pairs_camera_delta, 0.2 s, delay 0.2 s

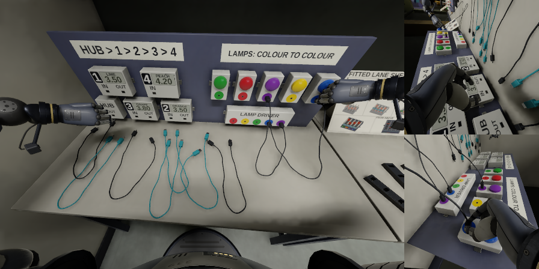R 471 -133 532, 4 -10 99, -100 -5 3, 2, tips 18 35 124, 17 59 125, 6 45 63, -10 43 56, -22 42 51. L -382 -59 536, 5 -11 99, -100 -5 5, 17, tips 15 -24 124, 15 -70 125, 6 -43 74, -10 -40 66, -21 -40 59. Base. Head 0 48. Camera 1329, 0 -67 -74

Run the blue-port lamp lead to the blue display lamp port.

R: position x=+9 y=-13 z=+18 rotation rx=+0.4 ry=+0.7 rz=+0.5 grip=-2 thumb thumb_x=+2 thumb_y=+34 thumb_z=-17 index index_x=+6 index_y=-34 index_z=-19 middle middle_x=+0 middle_y=+0 middle_z=+0 ring ring_x=+0 ring_y=-1 ring_z=+0 little little_x=+0 little_y=+0 little_z=+0 | L: position x=+0 y=+1 z=-2 rotation rx=+0.1 ry=+0.0 rz=+0.0 grip=-1 index index_x=+1 index_y=+1 index_z=+0 middle middle_x=+0 middle_y=+0 middle_z=+0 ring ring_x=+0 ring_y=+0 ring_z=+0 little little_x=-1 little_y=+0 little_z=+0 | base forward=+0 left=+0 turn_left=+0.0
